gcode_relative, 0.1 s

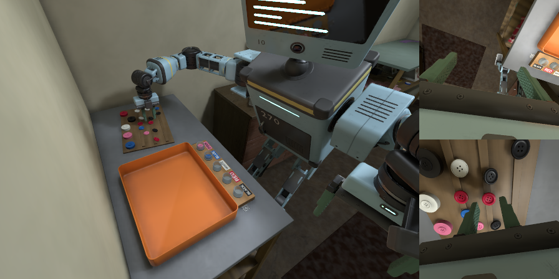R 457 -530 51, 0 -1 -100, -99 16 0, 37. L 461 363 299, 0 1 -100, 0 -100 -1, 110. Base. Camera 748 319 628, -48 -59 -65, -78 62 3

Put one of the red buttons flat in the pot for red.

T1 G91 G1 X0.4 Y0.7 Z-7.1
